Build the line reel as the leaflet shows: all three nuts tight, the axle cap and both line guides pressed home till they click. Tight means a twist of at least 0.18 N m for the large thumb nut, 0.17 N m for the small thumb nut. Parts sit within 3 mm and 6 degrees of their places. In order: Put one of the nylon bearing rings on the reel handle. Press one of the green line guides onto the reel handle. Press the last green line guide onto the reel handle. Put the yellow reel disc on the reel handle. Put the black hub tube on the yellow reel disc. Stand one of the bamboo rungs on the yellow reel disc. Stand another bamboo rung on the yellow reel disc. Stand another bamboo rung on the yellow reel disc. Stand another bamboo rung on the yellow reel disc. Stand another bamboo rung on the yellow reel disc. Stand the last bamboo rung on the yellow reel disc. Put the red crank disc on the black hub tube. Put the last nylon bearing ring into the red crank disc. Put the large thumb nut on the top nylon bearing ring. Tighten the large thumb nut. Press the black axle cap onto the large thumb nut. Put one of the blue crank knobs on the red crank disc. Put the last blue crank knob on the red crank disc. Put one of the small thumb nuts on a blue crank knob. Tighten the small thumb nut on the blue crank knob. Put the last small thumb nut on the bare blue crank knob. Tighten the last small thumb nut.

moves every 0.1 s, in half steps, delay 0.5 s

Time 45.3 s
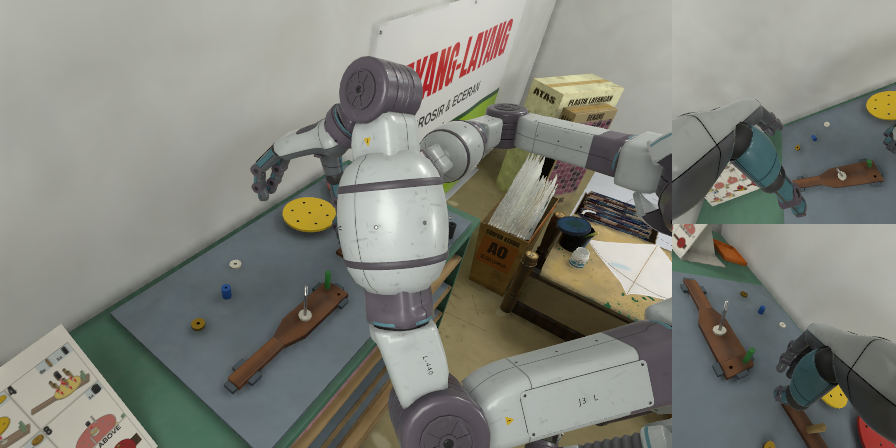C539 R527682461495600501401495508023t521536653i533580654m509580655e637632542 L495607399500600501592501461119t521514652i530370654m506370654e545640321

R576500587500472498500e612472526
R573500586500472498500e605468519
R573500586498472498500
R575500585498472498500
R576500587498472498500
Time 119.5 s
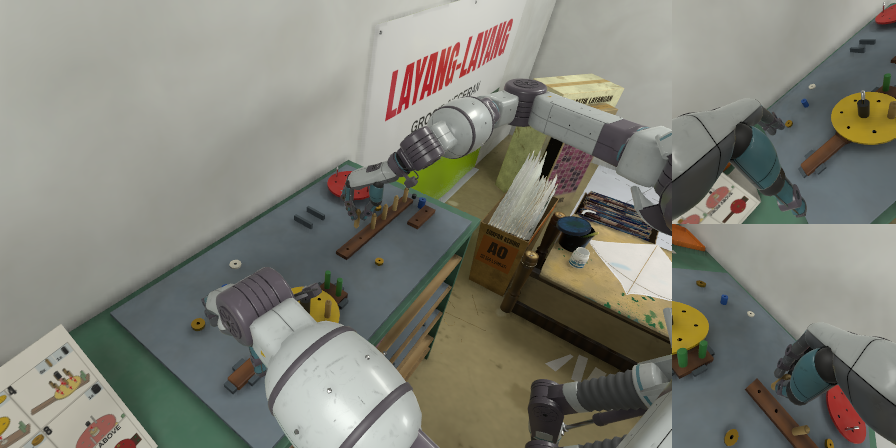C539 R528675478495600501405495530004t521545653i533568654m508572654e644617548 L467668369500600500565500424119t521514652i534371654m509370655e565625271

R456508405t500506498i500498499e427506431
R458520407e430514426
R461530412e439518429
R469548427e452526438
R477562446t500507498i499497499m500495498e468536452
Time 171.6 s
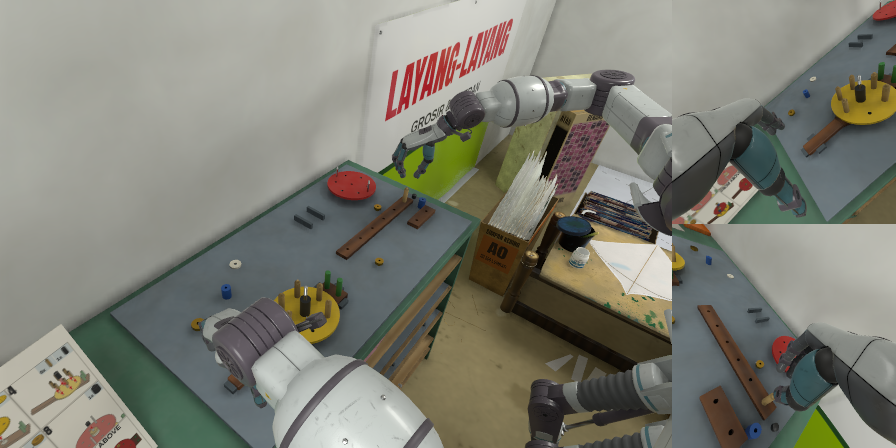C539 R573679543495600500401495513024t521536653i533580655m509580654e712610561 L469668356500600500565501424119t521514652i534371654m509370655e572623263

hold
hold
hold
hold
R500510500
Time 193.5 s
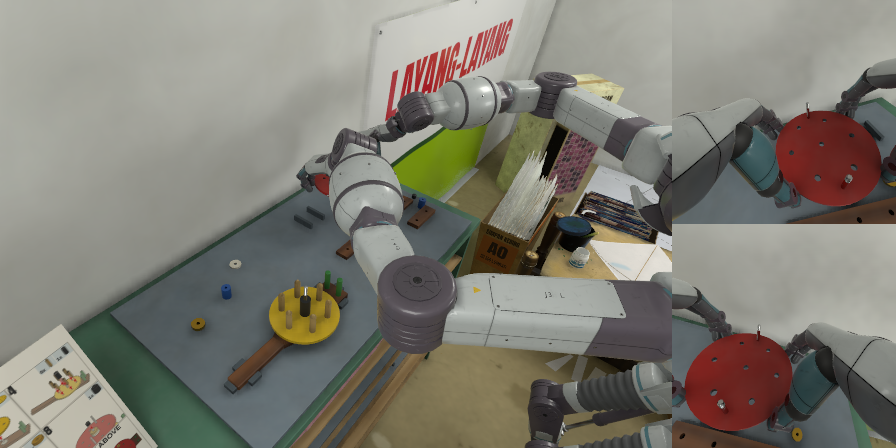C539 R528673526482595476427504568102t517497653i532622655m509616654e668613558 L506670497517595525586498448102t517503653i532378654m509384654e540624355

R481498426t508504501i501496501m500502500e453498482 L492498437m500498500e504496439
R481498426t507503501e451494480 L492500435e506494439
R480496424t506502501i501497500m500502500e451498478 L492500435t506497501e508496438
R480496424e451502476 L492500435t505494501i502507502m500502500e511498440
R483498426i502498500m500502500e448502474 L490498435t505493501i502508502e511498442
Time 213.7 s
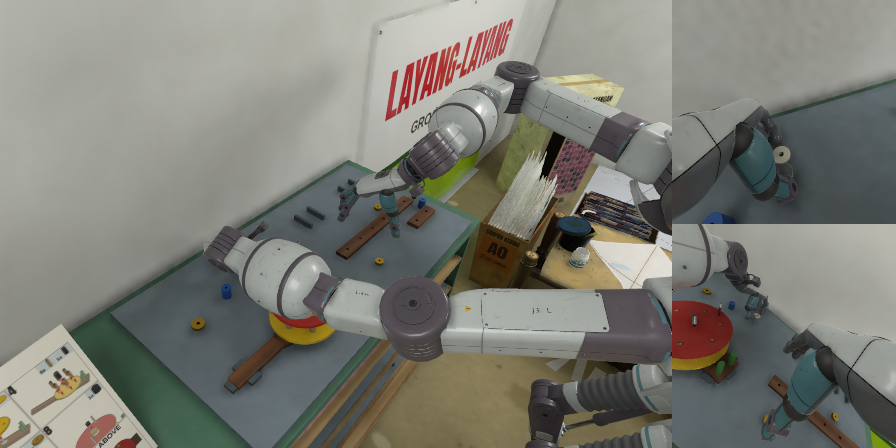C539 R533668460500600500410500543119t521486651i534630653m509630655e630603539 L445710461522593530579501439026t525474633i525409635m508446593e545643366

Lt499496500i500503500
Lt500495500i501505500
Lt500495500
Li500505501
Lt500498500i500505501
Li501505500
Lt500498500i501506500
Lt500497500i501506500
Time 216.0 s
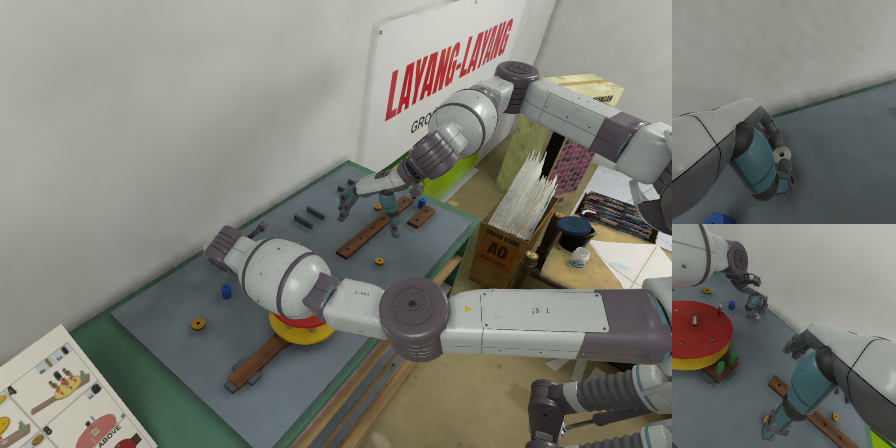C539 R533668460500600500410500543119t521486651i534630653m509630655e630603539 L445710461522593530579501439012t525466634i527421636m509446585e545643365

hold
Lt499498499i500504498m500500499
Lt499499499m500501501
L500500500m500501502
L500488500m500501503
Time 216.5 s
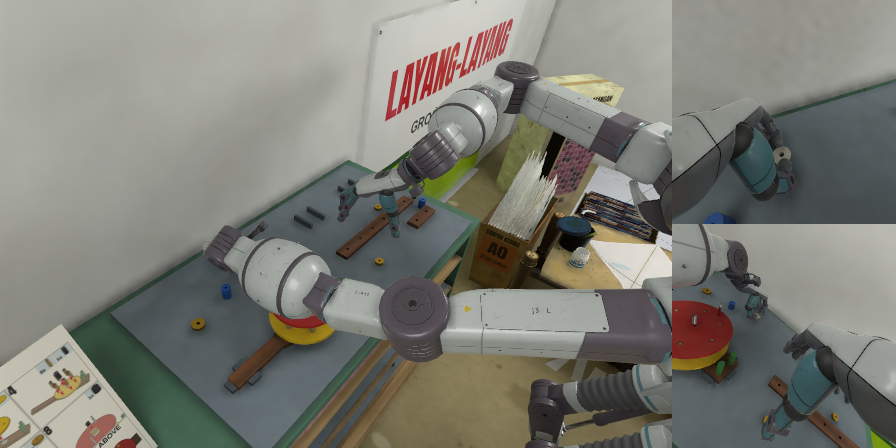C539 R533668460500600500410500543119t521486651i534630653m509630655e630603539 L445710461523593530579500439012t525466634i526421636m509445582e545643365

L500470500
L502440498
L505418495
L511402489m500500501
L518400482t500498499m500499500e483456432
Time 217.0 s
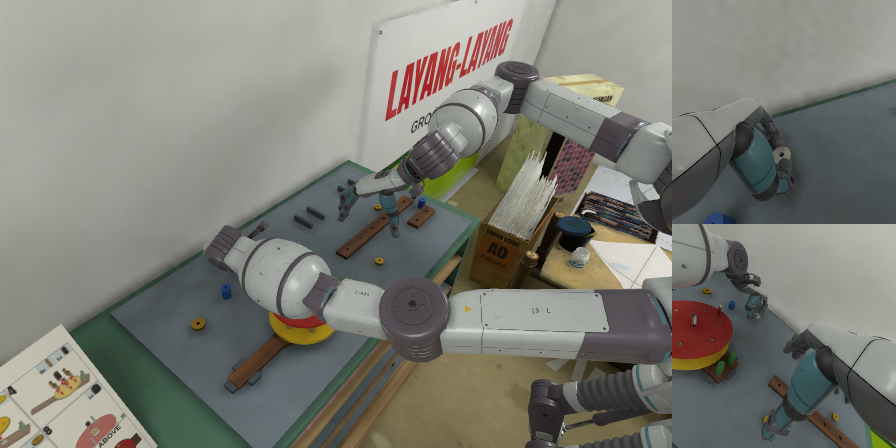C539 R533668460500600500410500543119t521486651i534630653m509630655e630603539 L445710461523593530579500439012t525466634i526421636m509445581e545643365

L529404472500504500500t500497498i501505498m500499499e486456421
L540412465500510498500m500499497e494464420
L553426453502518498500t499496498i501506498m500500497e498476418
L561440444502526498500m500500497
L568464435500528498500i501507497
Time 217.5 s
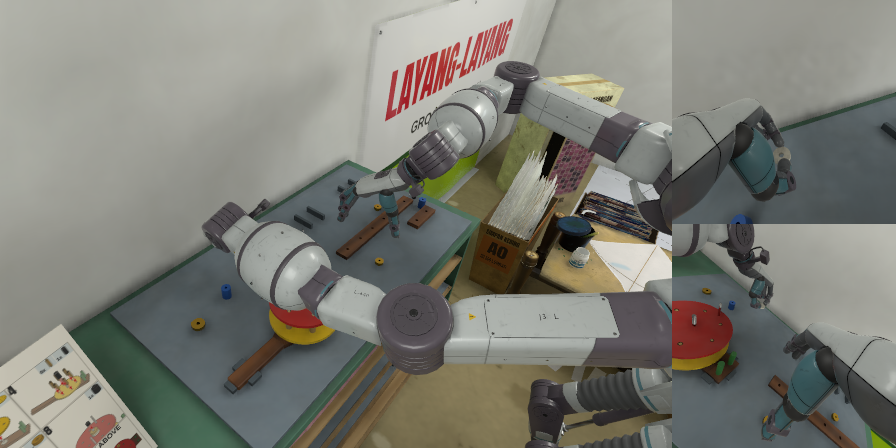C539 R533668461500600500410500543119t521486651i534630653m509630655e630603539 L447691460522593530579501439012t525466633i526422635m509445583e542637356

L574480432500528498500t500496498
L578492430501526496500e517508411
L580498429501526496500e520508415
L580504429499528496500e522510423
L576506432499530496500e524512433
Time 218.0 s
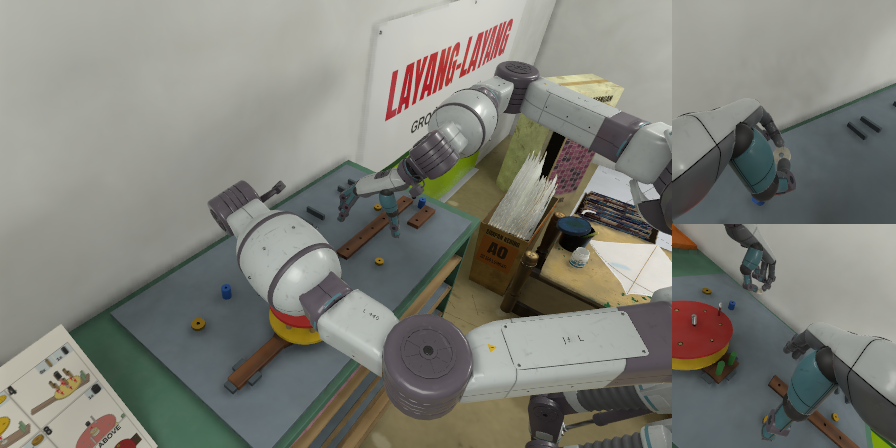C539 R533668460500600500410500543119t521486651i534630653m509630655e630603539 L460671448525593527570502429012t524465633i526421636m509444580e541629333

L565508441499528496500e521510445
L555512453499526496500e517510460
L547520460e519510459
L542528462500508498500e523510455
L529532472i501506497m500500499
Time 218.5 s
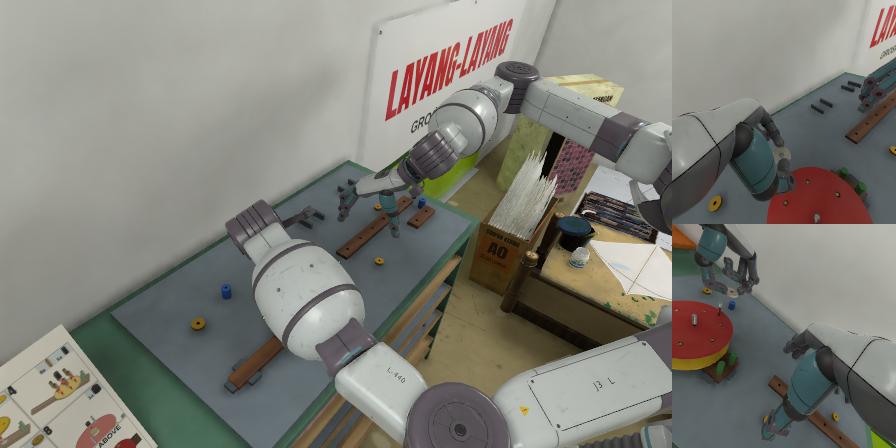C539 R533668460500600500410500543119t521486651i534630653m509630655e630603539 L481670430530593520551501414012t525466634i526422636m509444579e546631309

L514534486t499497499i501505498
L504522498t499498499
L500510502500500498500t500499499i501504499m500500502
Lt500499499m500500503
L500500500m500501504
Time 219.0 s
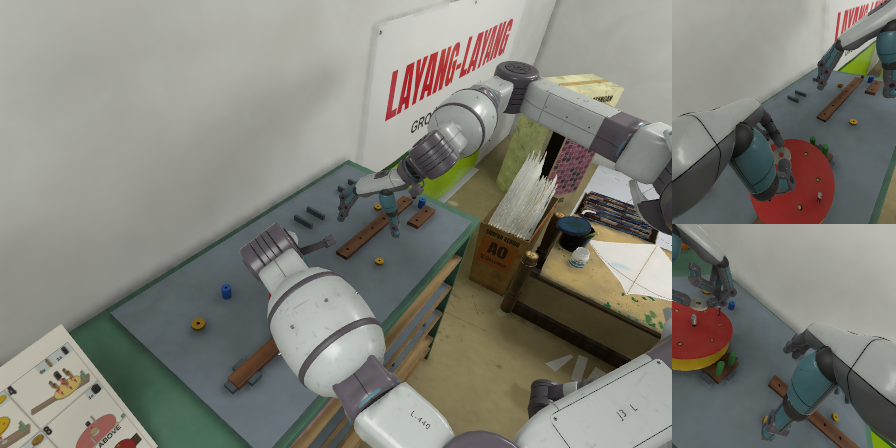C539 R533668461500600500410500543119t521486651i534630653m509630655e630603539 L495674418533593515538501408012t525466634i526422636m509444579e552633295

Li500503498
hold
hold
L500500500
hold
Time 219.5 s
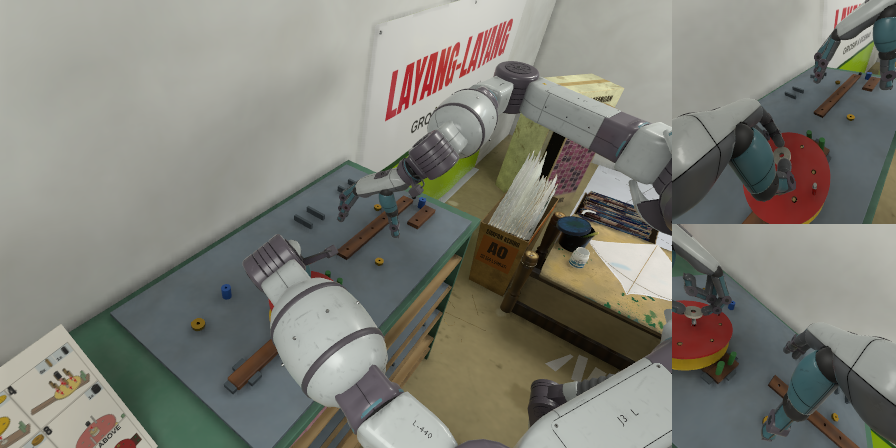C539 R533668461500600500410500543119t521486651i534630653m509630655e630603539 L496678417534593515538501407012t524466634i526422636m509445581e553635294

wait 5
L500504500
L500508500
L500510502
L500508502
L500506500
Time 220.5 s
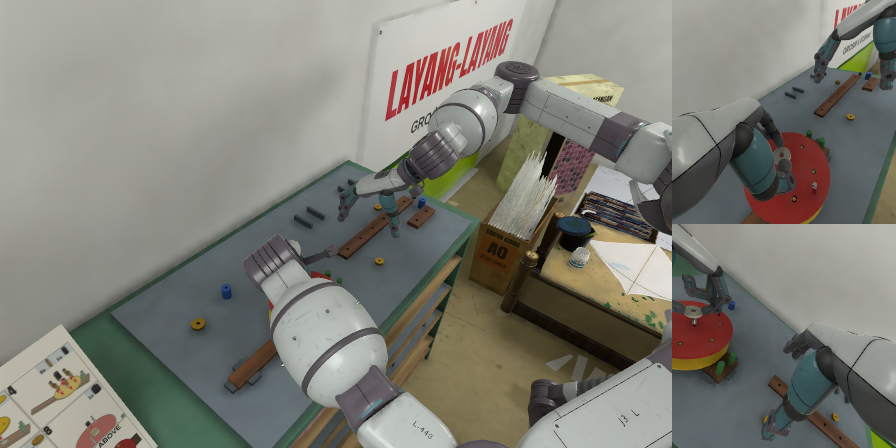C539 R533668460500600500410500543119t521486651i534630653m509630655e630603539 L496678417534593515538501407012t524466634i526422636m509445582e553635294

L500504500
L500504500
L500508500
L500510500
L500512500
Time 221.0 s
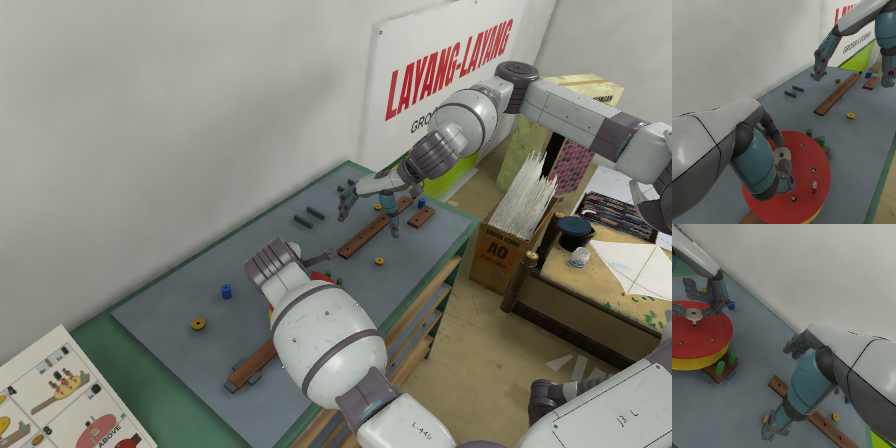C539 R533668460500600500410500543119t521486651i534630653m509630655e630603539 L496680417534593515538501407012t524466634i526422636m509445582e553636294

L500512500
L500512500
L500512500
L500512500
L500512500
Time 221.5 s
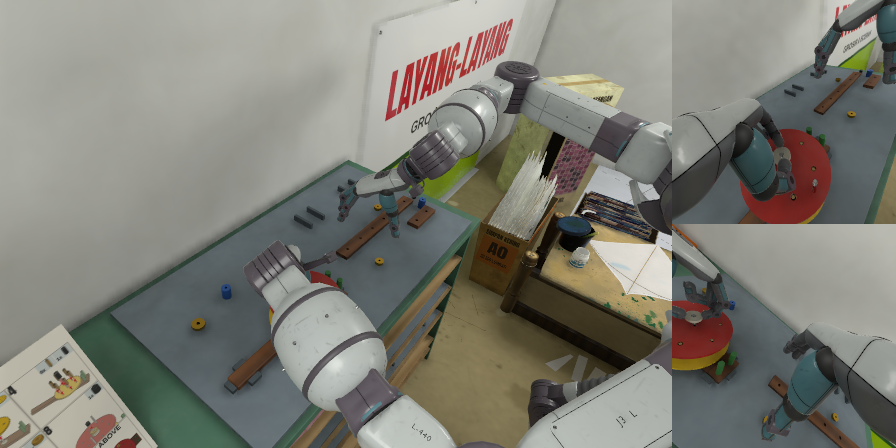C539 R533668460500600500410500543119t521486651i534630653m509630655e630603539 L496682417534593515538501407012t524466634i526422636m509445582e553637294

L500512500
L500512500
L500510500
L500510500
L500508500
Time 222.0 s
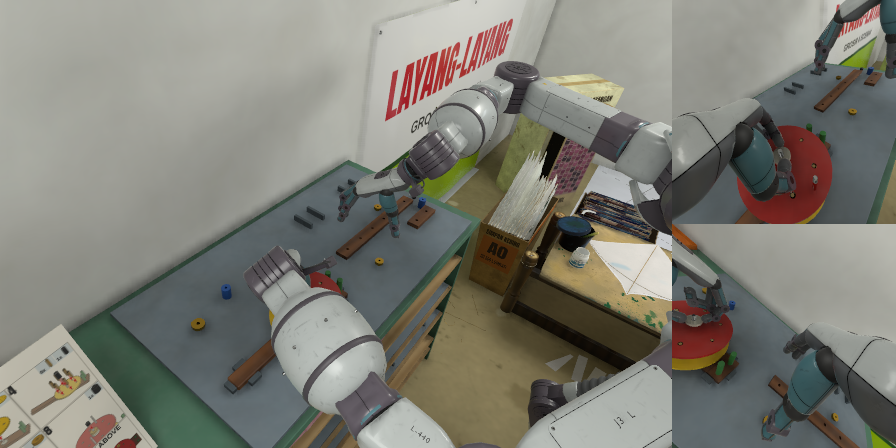C539 R533668460500600500410500543119t521486651i534630653m509630655e630603539 L496685417534593515538501407012t524466634i526422636m509445582e553638294

hold
hold
Lt499499499m500500501
Li500501500
Lt500501500i500499500m500500499
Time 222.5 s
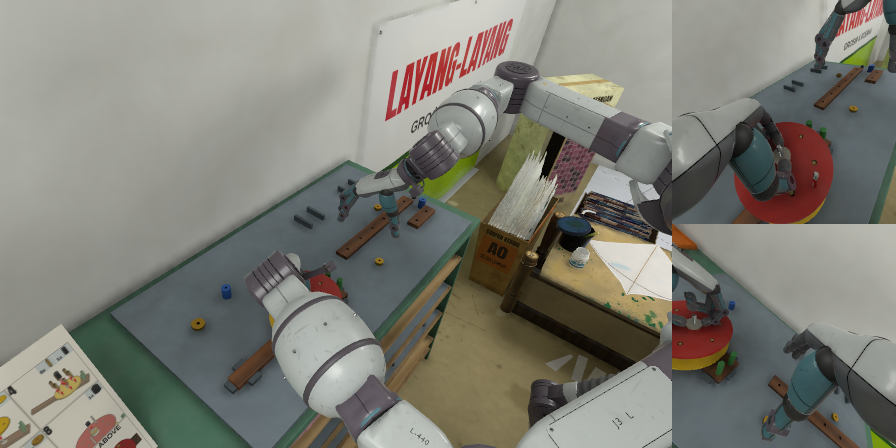C539 R533668460500600500410500543119t521486651i534630653m509630655e630603539 L496688417534593515538501407012t524466634i526422636m509445582e554640294

Lm500500499
Li500499500
Lt500502500i500498500
Lt500503500i499497500
Lt500506500i499493500m500500503
Lt500508500i499491500m500500507
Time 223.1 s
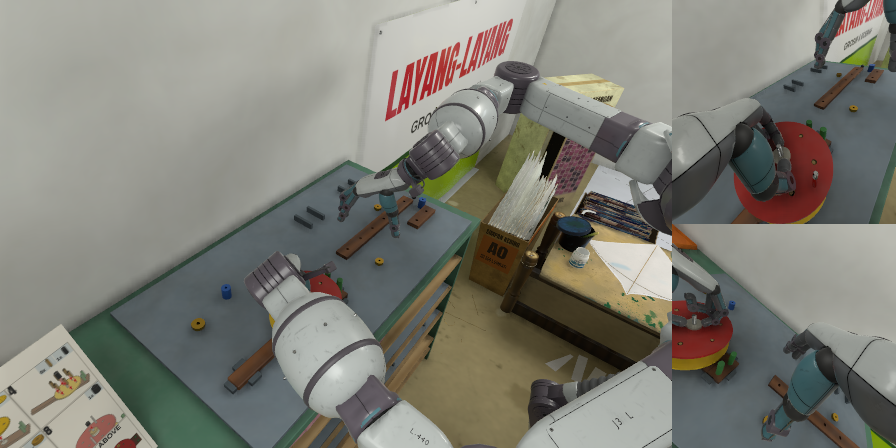C539 R533668460500600500410500543119t521486651i534630653m509630655e630603539 L496688417534593515538501407012t524466633i526421636m509445583e554640294

Lt500506500i499492500m500500507
Lt500502500m500500506
Lm500500504
hold
Lm500500502
hold
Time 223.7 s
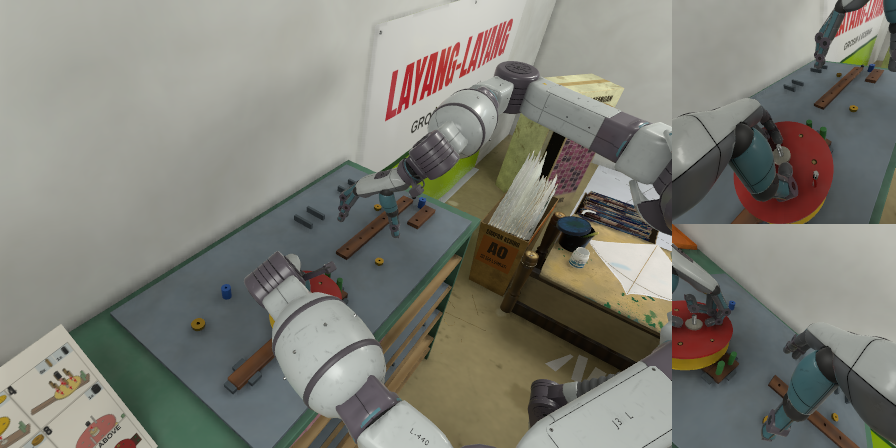C539 R533668460500600500410500543119t521486651i534630653m509630655e630603539 L496688417534593515538501407025t524474633i525412636m509446587e554640294

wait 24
L500482500
L498464500e496480497
L496448501e494472497
L490444497
L461448493498498502500
L430462489497496506500
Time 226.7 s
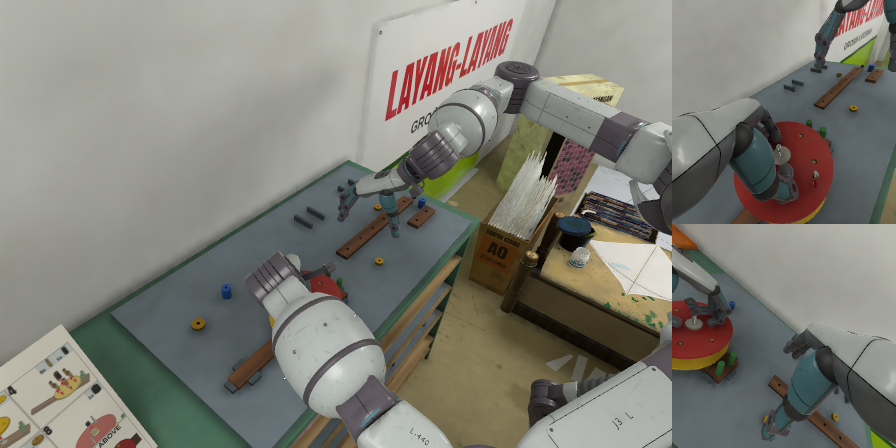C539 R533668460500600500410500543119t521486651i534630653m509630655e630603539 L496688417534593515538501407027t524475633i525409636m509446593e554640294

L407478485494494513500
L397488485490490519500e480474535
L395492483489490522500e480472537
L395494483489490522500e481478543
L395502483490490519500e482486547
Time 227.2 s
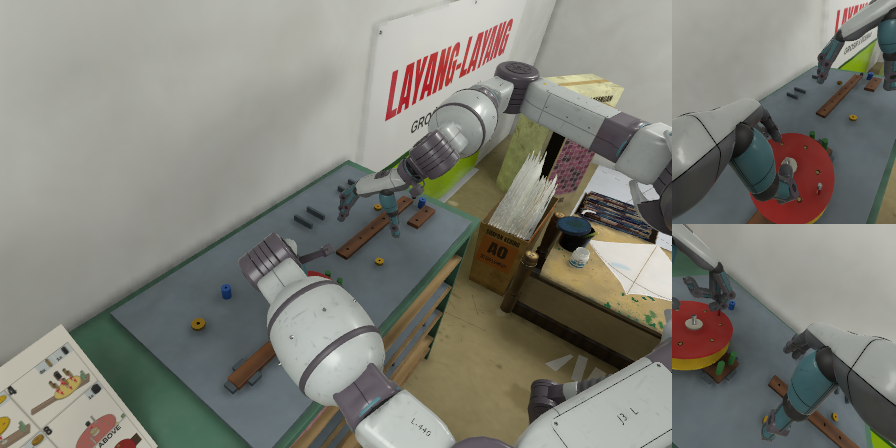C539 R533668460500600500410500543119t521486651i534630653m509630655e630603539 L492676416533593515539501408027t524475633i525409636m509446593e552634295

L393510483491490521500e480486551
L397528485489490524500
L403542486489490524500
L418566486490492517500
L434582488493494511500
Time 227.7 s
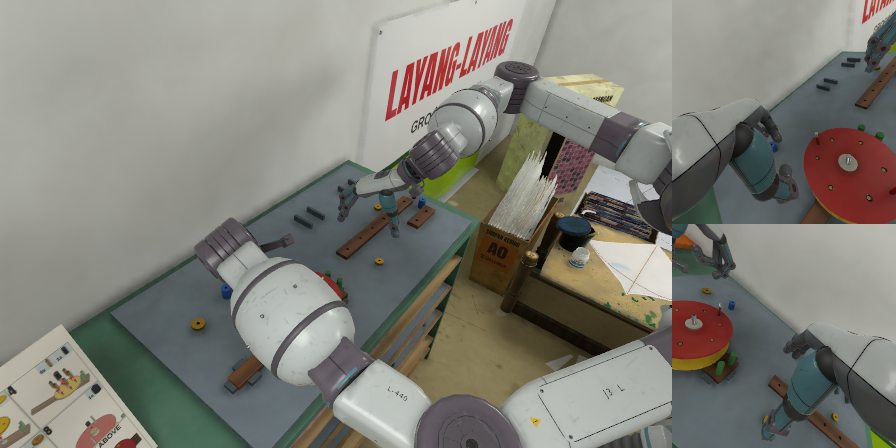C539 R533668460500600500410500543119t521486651i534630653m509630655e630603539 L465672412518598509545500411027t524475633i525409636m509446593e547629306

L455596494
L473596495e501536540
L488578498e503526524
L496552499501500504500
L500526500
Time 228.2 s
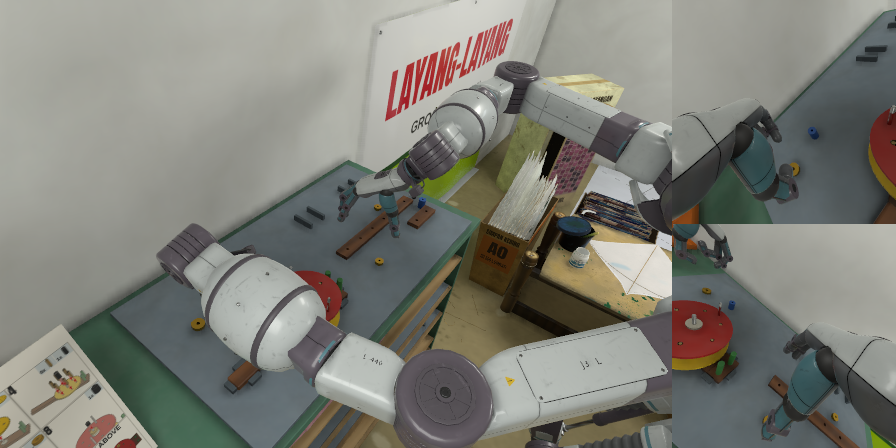C539 R533668460500600500410500543119t521486651i534630653m509630655e630603539 L439681407502600502553500415027t524475633i525409636m509446593e542629321

hold
hold
hold
hold
hold
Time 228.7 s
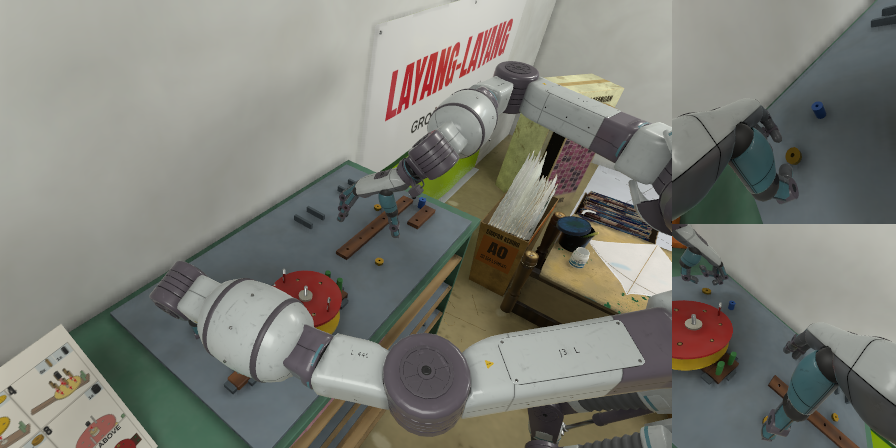C539 R533668461500600500410500543119t521486651i534630653m509630655e630603539 L431702406500600501554500416027t524475633i525409636m509446593e542637331

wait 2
L503514508
L506528513
L506538513
L501534506
L500522502
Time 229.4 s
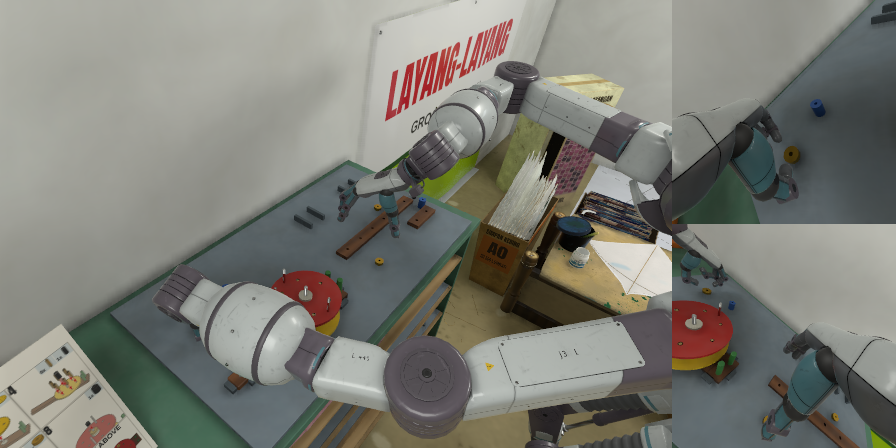C539 R533668460500600500410500543119t521486651i534630653m509630655e630603539 L431703406499600501554501416027t524475633i525409636m509446593e543638331

hold
hold
Lt500498500i500502500
Lt500495500i501505500
Lt500495500
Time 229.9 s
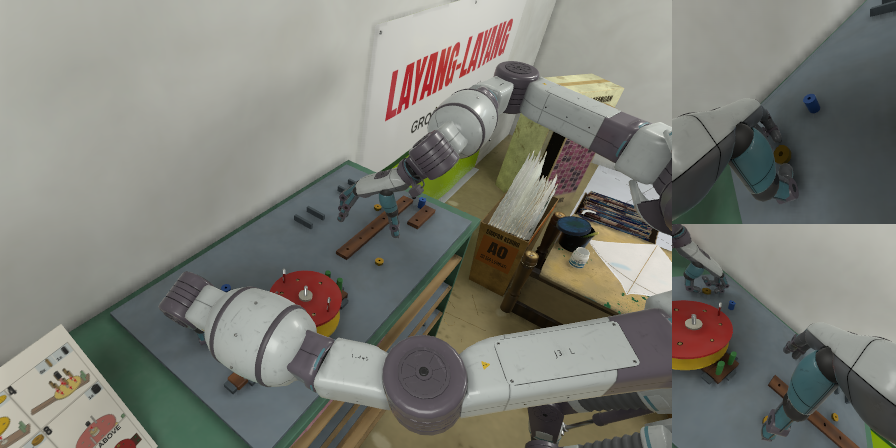C539 R533668461500600500410500543119t521486651i534630653m509630655e630603539 L432710408499600501554501416027t524475633i525410635m509446593e543641333

Lt500496500i501505500
L500502498t500497500i501505500
Li500505500
Lt500498500i500505501
Lt499497500i500504501
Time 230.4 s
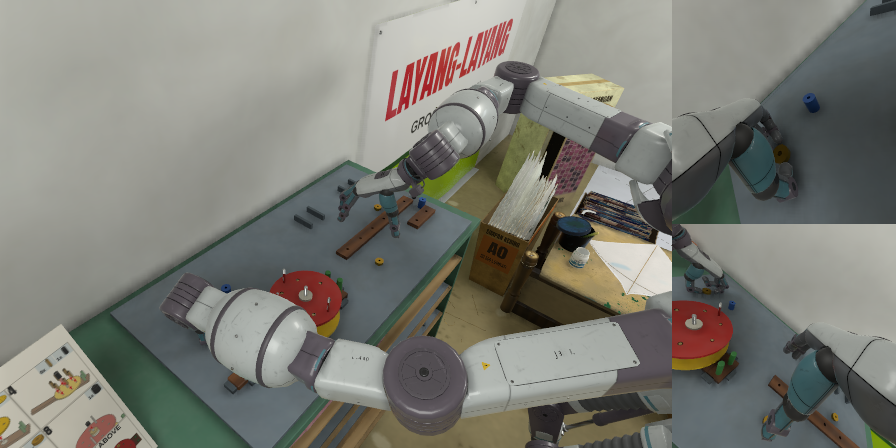C539 R533668461500600500410500543119t521486651i534630653m509630655e630603539 L432710408499600501554501416022t524472633i525412635m509446593e543641333

Lt500501499i500501500
Lt500499499i500502499m500500498
Lt501497498i501503498m500501496
Lt501495498i501504498
Lt501494498i501505498m500500496
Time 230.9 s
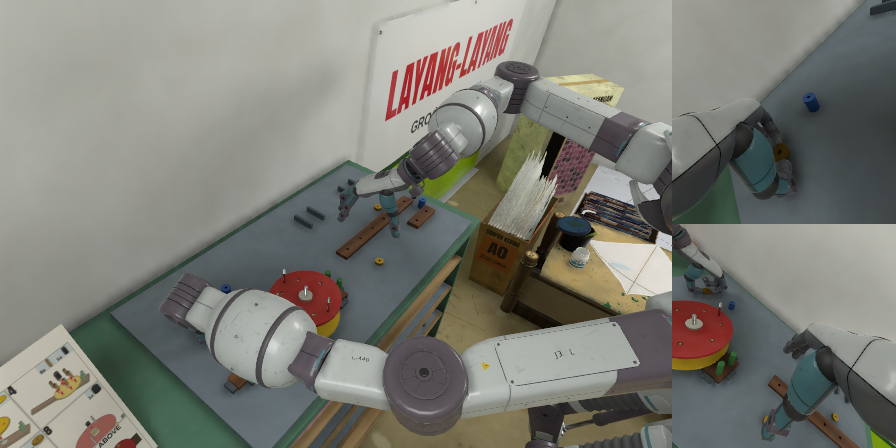C539 R533668460500600500410500543119t521486651i534630653m509630655e630603539 L432710408499600501554501416015t524468634i526419635m509446593e543641333

Li501506499m500500496
Lt500496499m500500496
Lm500500496
Lm500500496
hold
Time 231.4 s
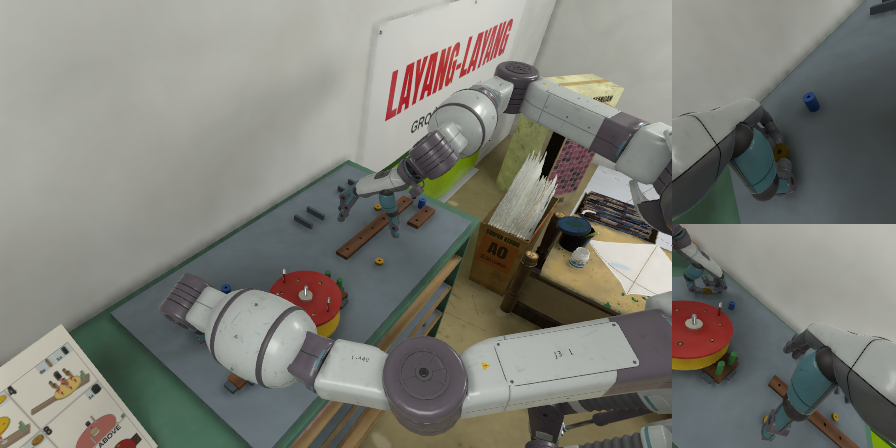C539 R533668460500600500410500543119t521486651i534630653m509630655e630603539 L432711408499600501554501416013t525466632i526420635m509447589e543641333

Lm500500496
R498500496498502500500t500510502i500493501m500497500 L500494500
R491500491494504503500t500511502i500492501m500493500 L500480500
R481498480487506508500t500510502i500493501m500490500 L500456500m500498499
R472496467479512513500t500505500i500495500m500495500 L504430501
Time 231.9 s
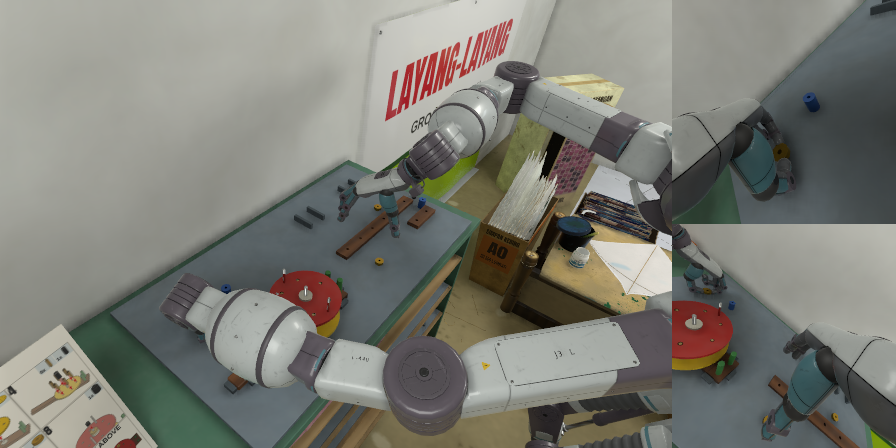C539 R533668460500600500410500543119t521486651i534630653m509630655e630603539 L432710408499600501554501416012t525466633i526420635m509446583e543641333

R465494460476516515500t500502500m500495500 L512410502e495458462
R460496455474516515500t500502500i500499500m500499500 L525402503e496452452
R460496453472516516500t500499500i500499500 L537404503
R460502455470518518500m500498500e482536484 L553414507
R462506458470518518500i500499500 L570428509
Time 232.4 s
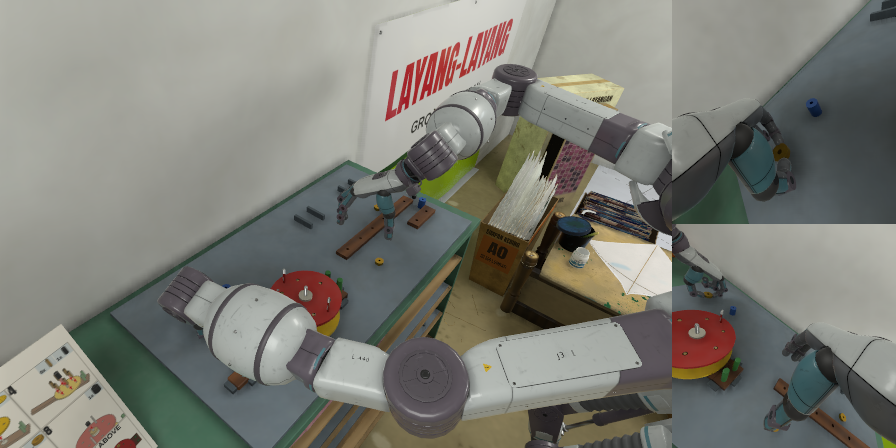C539 R530668457497600493411500547105t521496654i534622655m509622654e629605539 L432704408499600501554501416013t524466633i526420636m509445579e543640332

R469514462472516518500 L586446511
R476520469474516515500t500501500 L596462512
R481522478477514513500 L602480513e520488435
R484528484485508510500 L604492513e519490443
R484542482 L604498513e520494449
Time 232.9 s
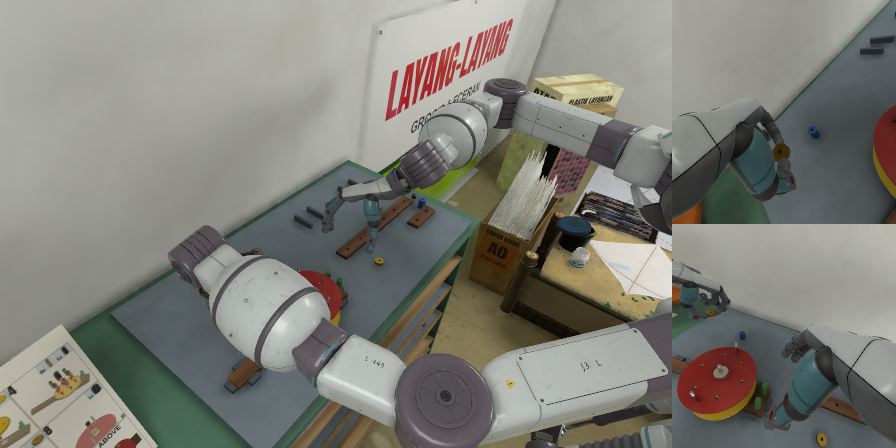C539 R519667444480593470420502560101t521497653i533618655m509619654e624613535 L442680409498600501554501416013t524466633i526420636m509444579e543629318

R483560480498502502500 L605502515
R488580483e490542481 L602506513
R493584493e496540486 L594510512
R498564498e501532492 L578512510
R500536500 L556516509
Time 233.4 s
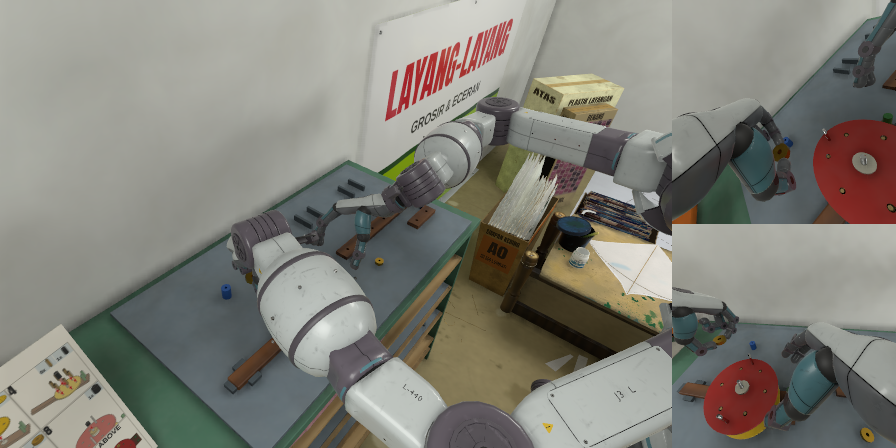C539 R513672437467583456427506568100t522498653i533618655m509618654e623626533 L468673413498600501554502416013t524466633i526420636m509444579e548626300

R500516500 L529520504t501497499i501506497m500500499
R500504500 L508518501
hold
L498504500
hold
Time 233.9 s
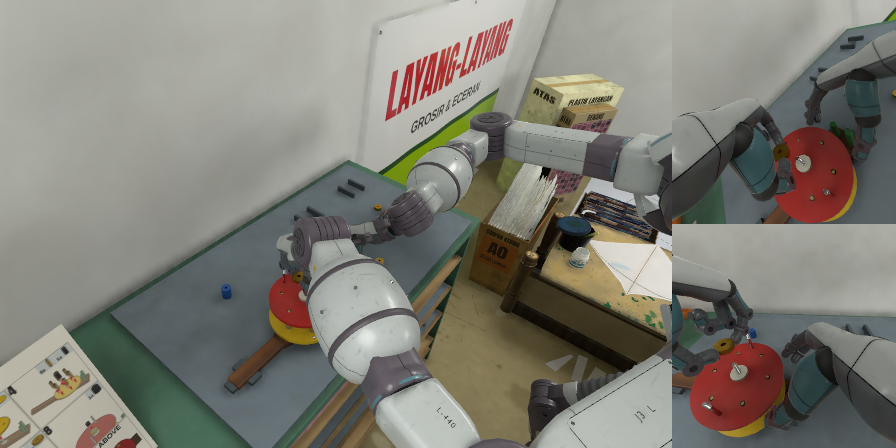C539 R510690434466583456427506568100t522498653i533618655m509618654e621636529 L492675416498600501554502416013t524466633i526420636m509444579e553626289

hold
hold
hold
L500502500
L502506500
L502510498
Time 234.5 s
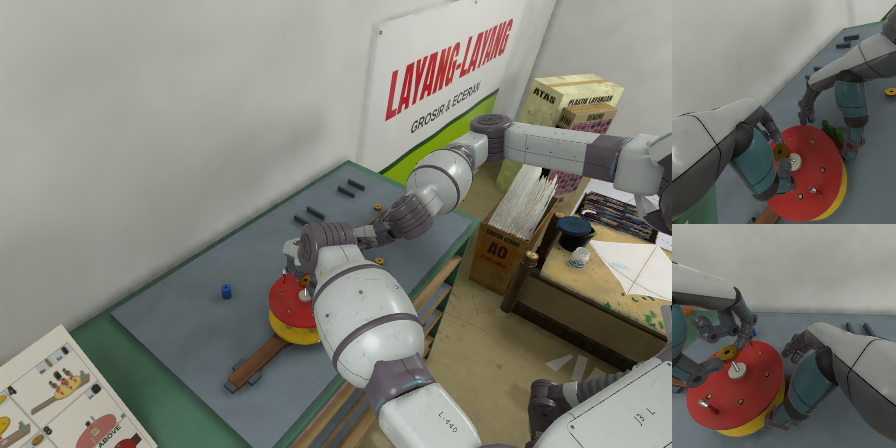C539 R510691434466583456427506568100t522498653i533618655m509618654e621637528 L494678416499600501554501416013t525466633i526420635m509444578e554628289

L502510498
L500508500
L500506500
L500508500
L500510500
L500512500
L500512500
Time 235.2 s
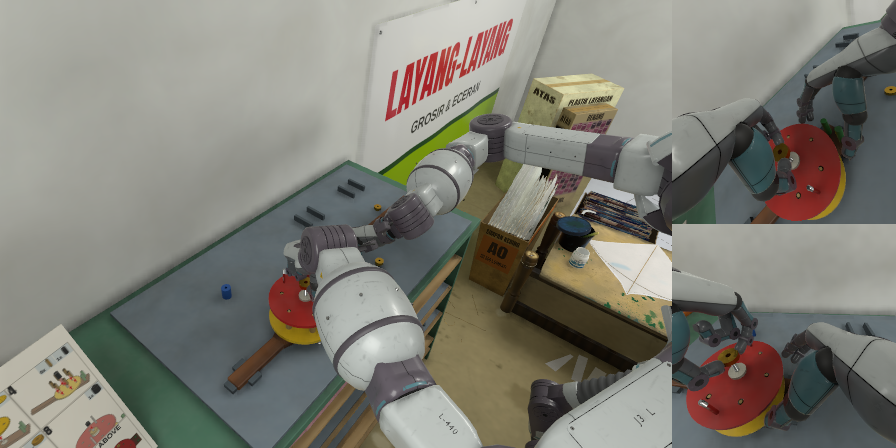C539 R510691434466583456427506568100t522498653i533618655m509618654e621637528 L495680416499600501554501416013t525466633i526420635m509444578e554628288

L500512500
L500512500
L500512500
L500510500
L500506500
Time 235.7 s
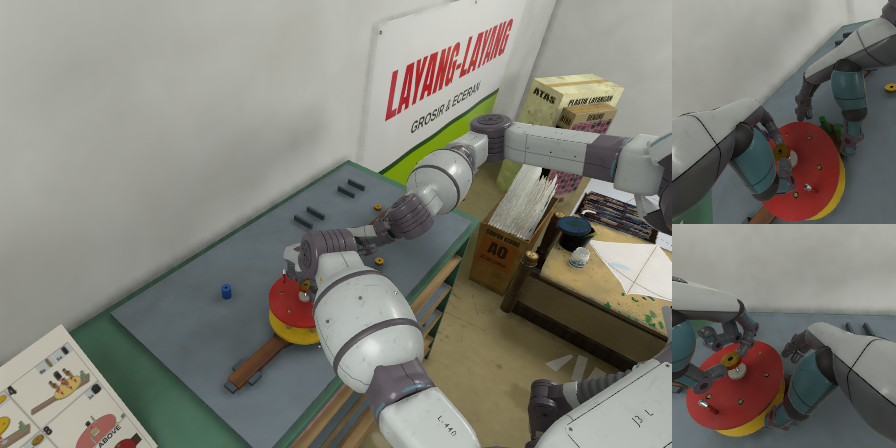C539 R510691434466583456427506568100t522498653i533618655m509618654e621637528 L495683416499600501554501416013t525466633i526420635m509444578e554629289

L500502500
hold
hold
Li500503499m500500501
Lt500502500i500496500m500500503
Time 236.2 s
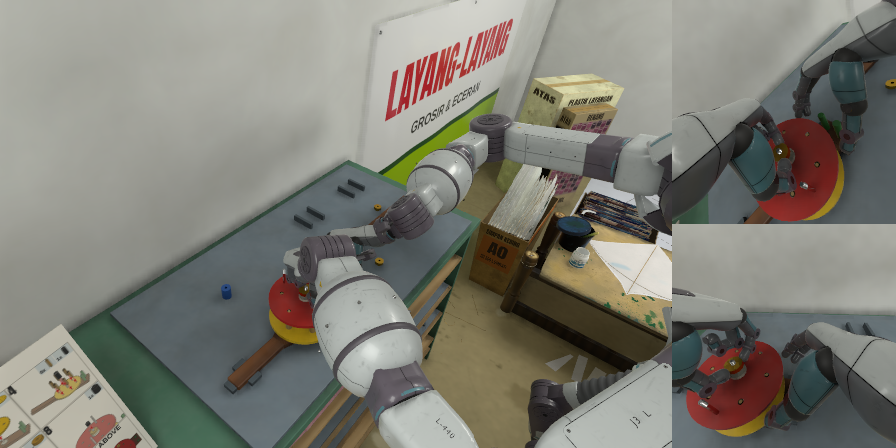C539 R510691434466583456427506568100t522498653i533618655m509618654e621637528 L495686416499600501554501416013t525466633i526420635m509444578e554631289

Lt500503500i500495500m500500504
hold
Lm500500503
hold
Lt500499500i500501500m500500502
Lt500497499i500504499
Lt501494499i501508499m500500502
Lt501491498i501510498
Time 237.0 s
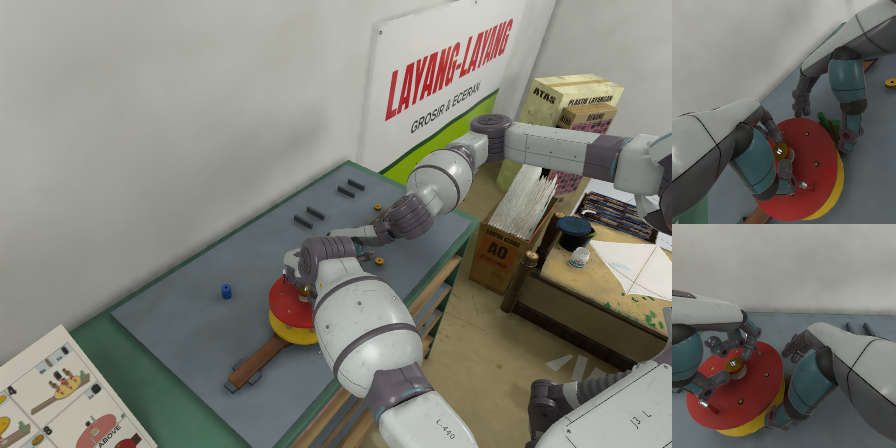C539 R510691434466583456427506568100t522498653i533618655m509618654e621637528 L495686416499600501554501416018t525469633i526416635m509444582e554631289

Lt499492498i501508498
Lt498493498i502507498
Lt497493498i503507498
Lt496492498i504508498
Lt496491498i505508497m500500501
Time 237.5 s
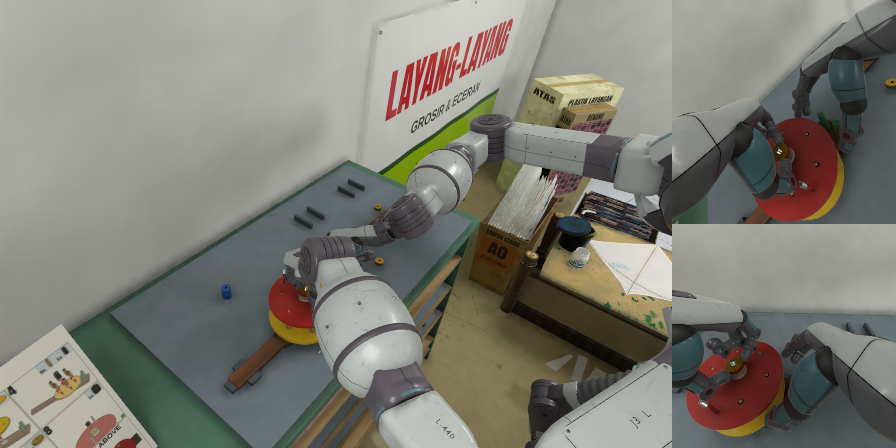C539 R510691434466583456427506568100t522498653i533618655m509618654e621637528 L495686416499600501554501416014t525467633i527420635m509444585e554631289

Lt496491498i505508497
Lt496490498i503509497
Lt497490498i502509498
Lt498490498
Lt497499500i503501500
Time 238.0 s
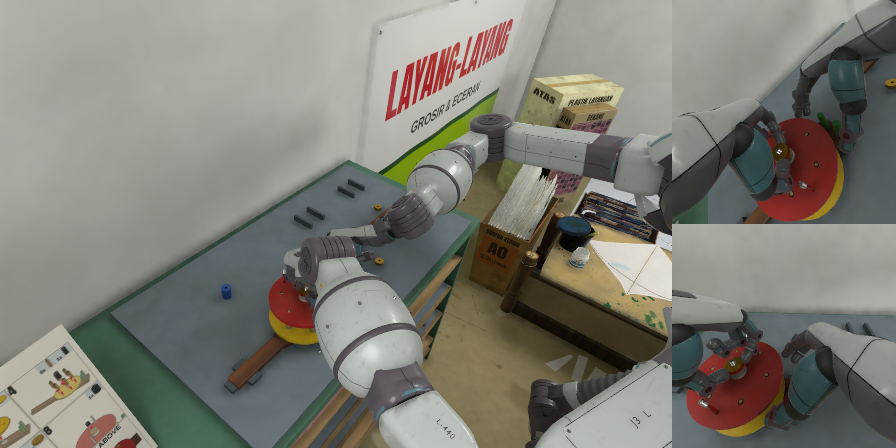C539 R510691434466583456427506568100t522498653i533618655m509618654e621637528 L495686416499600501554501416012t521465633i530421635m509444586e554631289

Lt497502500i504497500
Lt497503500i504496500
Lt501503500i500495500
Lt507504500i493494500
Lt513504500i488494500
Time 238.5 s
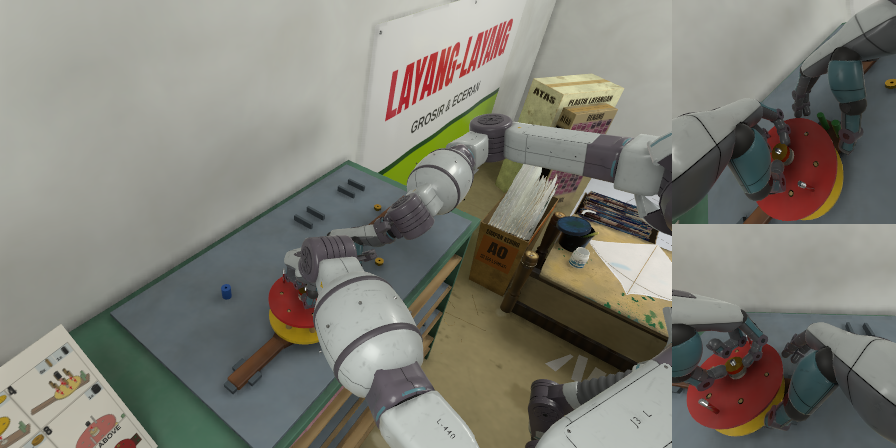C539 R510691434466583456427506568100t522498653i533618655m509618654e621637528 L495686416499600501554501416006t512462634i538425635m509444586e554631289

Lt513503499i487496499
Lt509500499i492500499
Lt505496499i497506499
Lt502492498i500510498
Lt500491499i501510498
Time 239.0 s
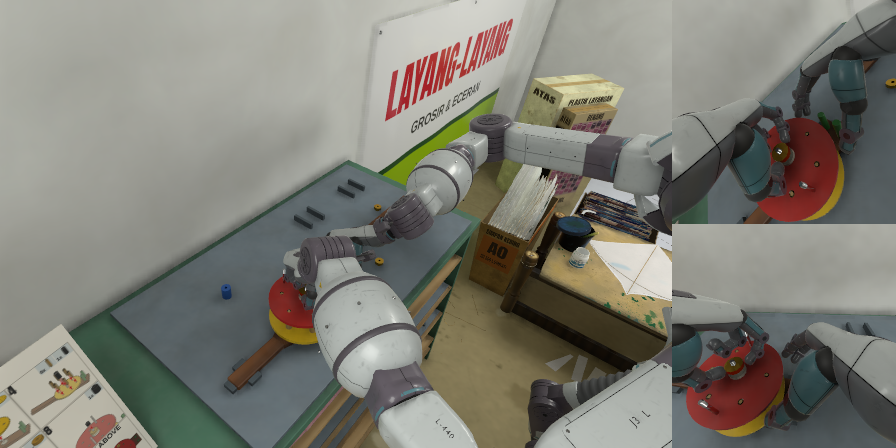C539 R510691434466583456427506568100t522498653i533618655m509618654e621637528 L494686416499600501554501416014t514466634i537418636m509444586e554631289

Lt498492499
Li502507497
Lt497492497i503507497
Lt496492497i504508497
Lt496491497i505509497
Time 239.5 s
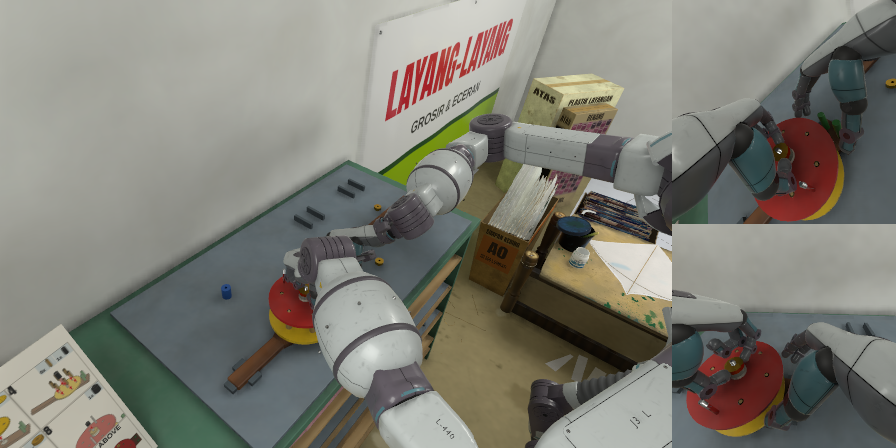C539 R510691434466583456427506568100t522498653i533618655m509618654e621637528 L494686416499600501554501416014t525466633i527420635m509444586e554631289

Lt496490498i505509497
Lt497490498i504509497
Lt498490498
Lt497498500i503501500
Lt497501500i503499500
